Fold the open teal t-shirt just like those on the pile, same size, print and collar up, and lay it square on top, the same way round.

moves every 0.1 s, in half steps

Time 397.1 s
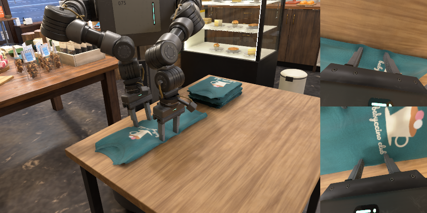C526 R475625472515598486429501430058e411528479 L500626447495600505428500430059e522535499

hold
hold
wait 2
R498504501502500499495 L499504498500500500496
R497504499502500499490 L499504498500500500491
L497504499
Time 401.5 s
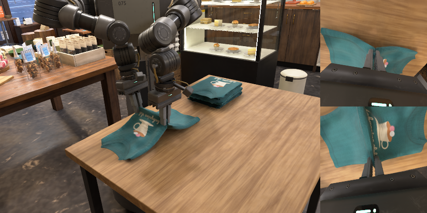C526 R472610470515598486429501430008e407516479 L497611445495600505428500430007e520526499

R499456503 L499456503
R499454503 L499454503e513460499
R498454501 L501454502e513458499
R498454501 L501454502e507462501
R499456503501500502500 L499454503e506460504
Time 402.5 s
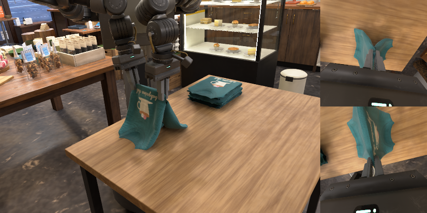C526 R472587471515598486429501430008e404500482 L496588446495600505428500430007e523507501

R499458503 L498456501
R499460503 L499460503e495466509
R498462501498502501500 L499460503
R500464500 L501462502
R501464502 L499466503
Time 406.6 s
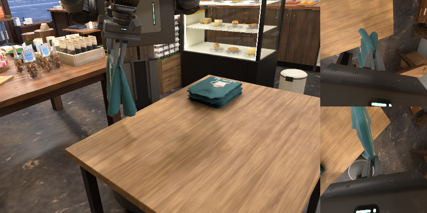C526 R449560491483595473406476476008e409461505 L459560458475597499408476470007e519487508

R468488527498522510500 L445488519498518510500
R470492526498522510500 L447492518498518510500
R471496523498522510500 L447496518498518512500
R472498521499520509500 L451500517498518512500
R474500520499518509500 L453500518498518510500
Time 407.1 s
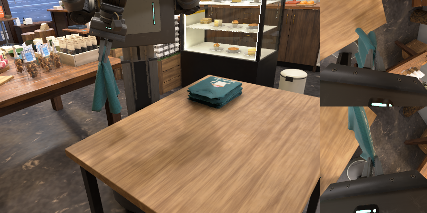C526 R441558497471593476405468494008e412457509 L446558462466594502407467485007e515488508

R476500519499518509500 L455500517499516507500
R476500519499518509500 L455500517499514509500
R477498517499516509500 L461498515499514509500
R480500515499514507500 L465498515499512507500
R484500513501514506500 L469500513501512506500
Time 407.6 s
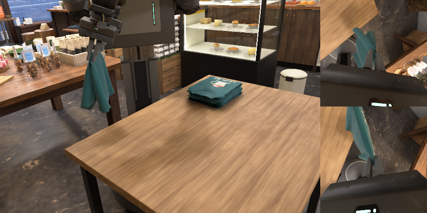C526 R436558501461590480408462507008e414457509 L436558466461592506408461497007e510490509

R485500511501512506500 L474500511501510506500
R490500507 L483500507
hold
hold
hold
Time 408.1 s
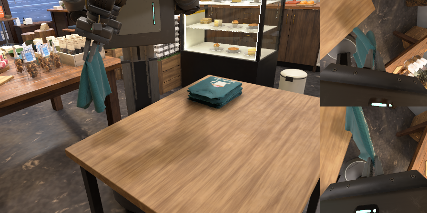C526 R434558502458589482409460511008e415457509 L433558467459591507409459500007e509490509

B500500502
B500500509
B500500519
B500500530
R504498500 L506500499 B500500540
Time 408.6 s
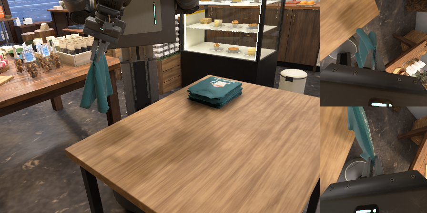C526 R441558500460589479408460504008e420457507 L442558466459591505409459493007e514491511

R504498500 B500500550
B500500558
R503500501 B500500565
B500500570
L503498501 B500500575
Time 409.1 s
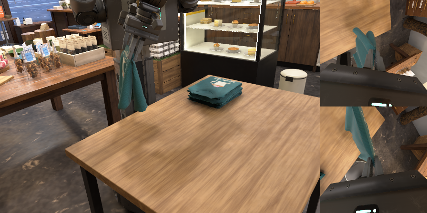C526 R466558497466589470410460483008e442457499 L475558464459591495413459472007e533491524

R503498501 B500500577
B500500579
B500500578
B500500576
B500500573
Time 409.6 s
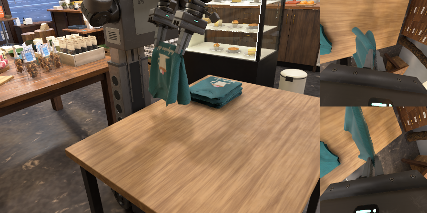C526 R496558502476589461419460457008e473457497 L516558473462591483425459448007e553490547

B500500568
B500500562
B500500556
R498500501 L497500499 B500500547
B500500538
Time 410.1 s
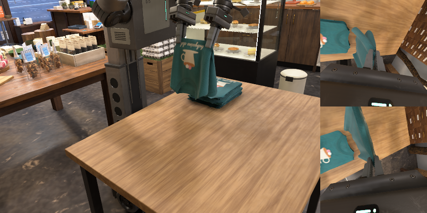C526 R517558511485589457430460441008e497457501 L542558487467591475438459433007e563491569

R497500499 B500500528
L497500499 B500500517
R497500497 L497500497 B500500507
hold
hold
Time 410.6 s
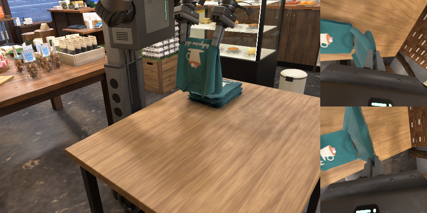C526 R520558513487589457433460438008e503457503 L546558490468591474441459430007e564491574

hold
L501498502
hold
hold
hold
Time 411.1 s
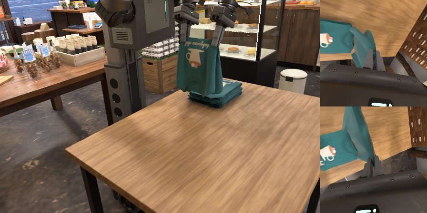C526 R520558513487589457433460438008e502457503 L546558490468591474441459430007e564491574

hold
hold
hold
hold
hold
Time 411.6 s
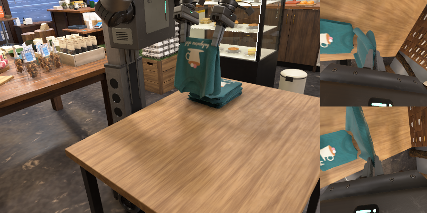C526 R520558513487589457433460438008e502457503 L546558490468591474441459430007e564491574

hold
hold
hold
hold
hold
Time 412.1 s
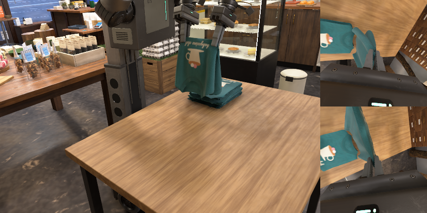C526 R520558513487589457433460438008e502457503 L546558490468591474441459430007e564491574

hold
hold
hold
hold
hold
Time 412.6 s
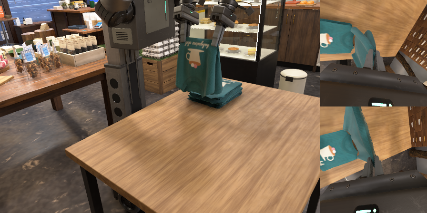C526 R520558513487589457433460438008e502457503 L546558490468591474441459430007e564491574

R494504496499500503500e500498504 L494504496498500501500
R487508490497502503500e502496510 L487510490495500504500
R486514487495502504500e506498515 L484514487494500507500
R486516487493502505500e509502516 L486516487494500507500
R489520489495502504500e514508512 L491520489495500504500
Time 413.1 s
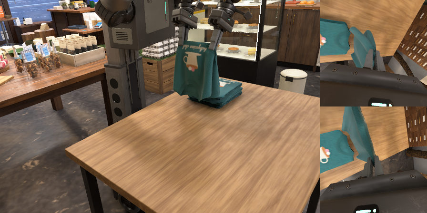C526 R517561510483587454433455440008e504457505 L543561487464589470443454432007e565494574

R493524494497502503500 L492524492
R497530497 L497530497498498501500
R499536498 L497536499
R500534500 L503534501
R503530503 L503530503
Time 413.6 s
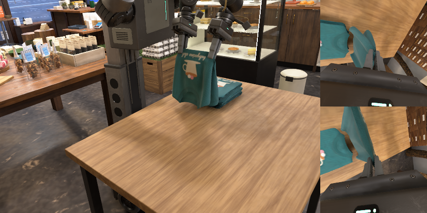C526 R517569510482586453433454441008e510462506 L543569486464588469444453432007e567499573

R508522509 L508522509502500499500
R515516520503498497500 L514516518
R523510529505498496500 L523512529503502497500
R529510533505498496500 L530510535505502496500
R530510535505498496500 L530508535505500496500
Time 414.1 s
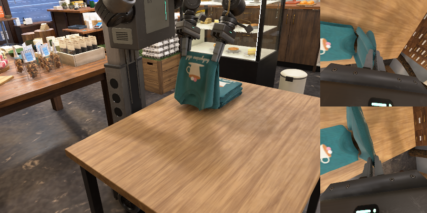C526 R522573516485588455433458439008e514466508 L548573492466590472442456431007e572500576

R529512531505498496500 L529510531505500496500
R525512528e514508522 L525512528505500496500
R524512527503500497500e514508522 L524514527505500496500
R522512526503500497500e514508518 L522514526503500497500
R522514526505498496500 L522514526503500497500
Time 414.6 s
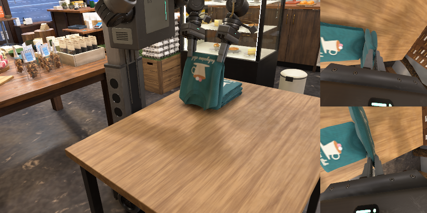C526 R528576523487590458432461438008e518469513 L554577499469592475441460430007e576500580

R521514524 L518514523504500498500
R518514521503498497500e517522504 L518512521504500498500
R517512519 L517510519503500497500
R514510518503500497500 L516510517
R513510514 L513510516502502499500
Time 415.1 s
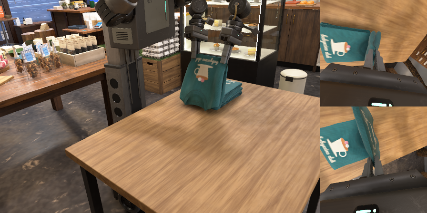C526 R533580528490591460432464436008e522473515 L559580504471593477440463429007e579500583

R510508513 L511510515502500499500
R508506508502498499500 L508504508502500499500
hold
hold
L497500499
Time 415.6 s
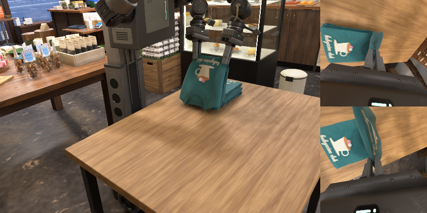C526 R534581529491592461432465435008e523474516 L560581505471593478439464429007e580500584

hold
hold
hold
hold
hold
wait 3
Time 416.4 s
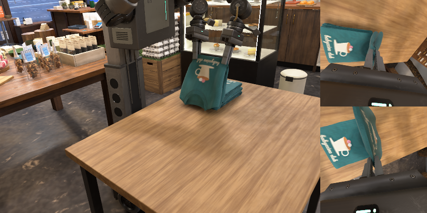C526 R534581529491591461432465435008e523474516 L560581505471593478439464429007e580500584

R502502506 L504504505
R507506510 L508506509501500497500
R513510514502500499500 L513510514
R515512515503500497500 L513512516504500498500
R513514516 L514516518504500498500
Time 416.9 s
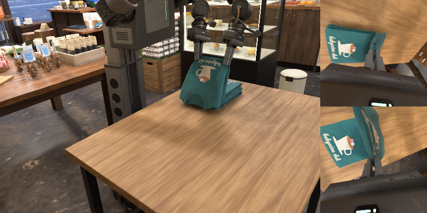C526 R536583532492592462432467435008e525476517 L562583508472594479439466429007e582501585

R514516518503498497500 L516516517
R517518519 L517518519503500497500
R518520521504500498500 L518518521503500497500
R518522521503500497500 L518520521503500497500
R518522521503498497500 L518522521504500498500
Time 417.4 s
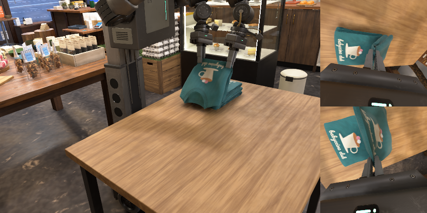C526 R541588536494593464431470434008e528480520 L567588513474595481438469428007e584502587

R519522520503498497500 L518524521504500498500
R520522522503498497500 L520524522503500497500
R519524524503498497500 L520524522503500497500
R519524524503500497500 L518524523503500497500
R518526523503500497500 L518524523503502497500
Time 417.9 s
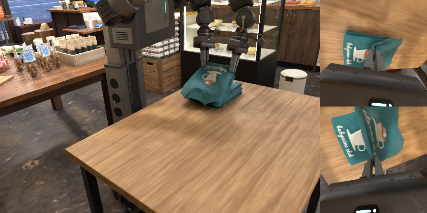C526 R545593542496594466431473433008e532486524 L571593518476596483437472427007e587505589

R519526520503498497500e513530505 L520524522503502497500
R519526520504498498500e516540502 L519526520504500498500
R518524521504500498500e514536498 L518526521504500498500
R517524519503500497500 L517526519503500497500
R517526519503498497500 L517524519503500497500
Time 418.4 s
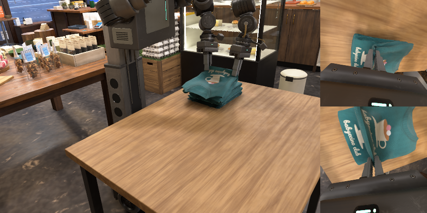C526 R550601547499595468431476432008e535494525 L576601523479597486436476427007e589508591

R515524520 L515522520
R515522520503500497500 L517522519502500499500
R516520517 L516522517503500497500
R515520515 L515520515
R513518514502498499500 L513516514
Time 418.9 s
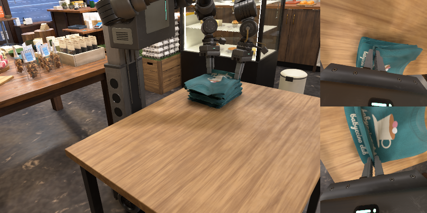C526 R554606551500595470431478431008e537500529 L580606527480597488436478427007e591511593

R511516515503498497500e506522504 L511516515502500499500e504502505
R511512515e507526495 L511514515
R509510511e506526499 L509512511502500499500
R507508506
L503504503
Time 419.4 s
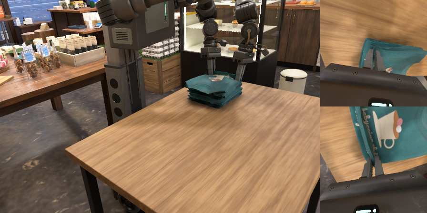C526 R556609554501596471431480431008e539505530 L582609530481597489436479426008e592511594

hold
hold
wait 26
R502500504504500498500 L502500504503500497500
R504498505506498498500 L505498507
R505496507505498496500 L505496507505500496500
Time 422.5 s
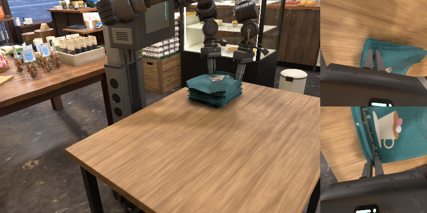C526 R557608554502596472431481430008e538505529 L583608531482598490436480426008e592511594

R505496507 L505496507505500496500
R502496506504500498500
R501498502502500499500
hold
hold
R501498502500500500503 L501498502500500500504
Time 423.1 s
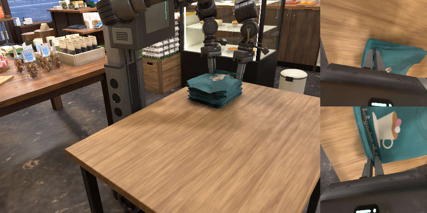C526 R557608555504596473431483429008e538504528 L583608532483598492435483426007e591510594

R502496504502500499515 L502496504500500500515
R503496503 L503496503502500499500
R503496503502500499526 L503496503502500499525
R503496503 L501496502
R503496503500500500537 L502496504502500499512
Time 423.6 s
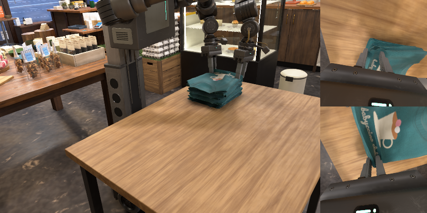C526 R558607556504597474431484429013e538503528 L584607532484598492435483426033e591509594

R502496504499498498500 L502496504
R502496504501498497513 L503496503
R501496502 L501494502
R501494502502500499500 L501494502501502497505
R501494502502500499500 L501494502
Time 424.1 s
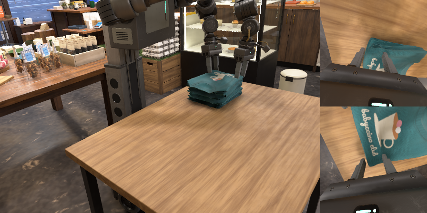C526 R558606556505597475432485429048e538502528 L584606533484599493435484426051e591508594

R501494502 L501494502503500497500
R500486500503500497500 L500484500
R500476500505498496503 L499476498505500496500
R499470498505498496500 L499470498505500496500
R497470499505498496500 L497470499505500496500
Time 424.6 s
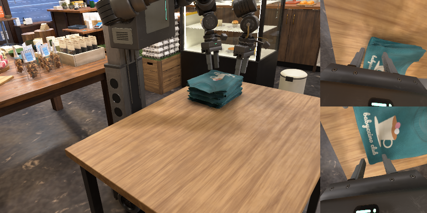C526 R559601557508597478432489428049e537499525 L585601533488599496434489426051e589504592

R498470501505500496500 L500468500505500496500
R500470500505500496500 L501470502505502496503
R499472498 L501472497505502496500
R495472493504498498505 L499474492504500498505
R492470492 L497470488504500498500
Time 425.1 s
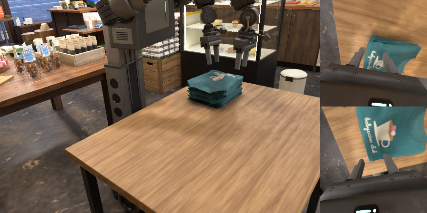C526 R558594556511598481432494427056e534493521 L584594532491600500433494426056e586499590

R492466491503500497504 L498466486501500497504
R492462491 L497462484503500497500
R492458491503500497504 L497460484504500498505
R491458489 L497456482504500498500
R489458489504498498504 L497458484503500497503
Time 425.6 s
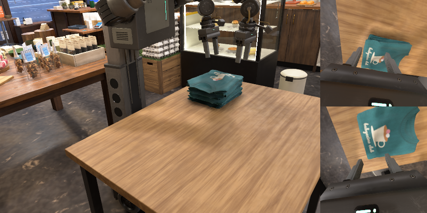C526 R556584554514598484432497426064e530486515 L584584528492600502433497425065e580493586

R490460491 L497458484503500497500
R492462492504498498500e478468483 L498462486
R492468492 L499468487502500499500
R493474494501500497500 L498474490502502499500
R497486497 L499484494
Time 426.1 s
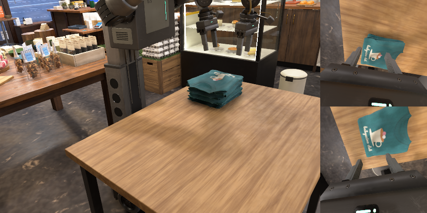C526 R554575552515598486433500426068e525479511 L583575525494600504433499426068e573489583

R499494498500500500503 L501494497501500497503
hold
hold
hold
R500500500 L498500501
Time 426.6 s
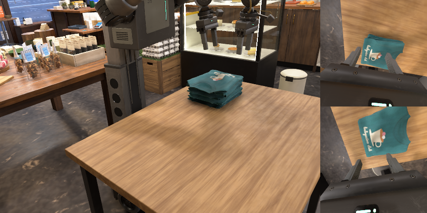C526 R554574551515598486433500426071e524479510 L584574524495600505433500426071e572488582

hold
hold
hold
hold
hold
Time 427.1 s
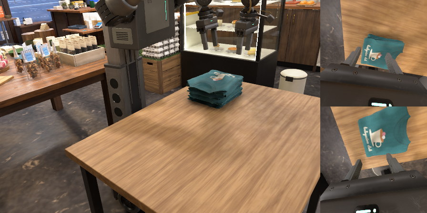C526 R554574551515598486433500426071e524479510 L583574524495600505433500426071e573488582

hold
hold
hold
hold
hold
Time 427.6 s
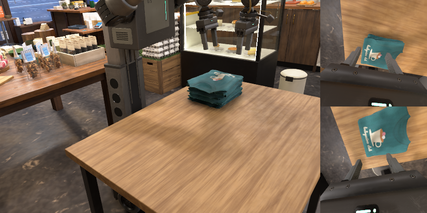C526 R554574551515598486433500426071e524479510 L583574524495600505433500426071e573488582

done
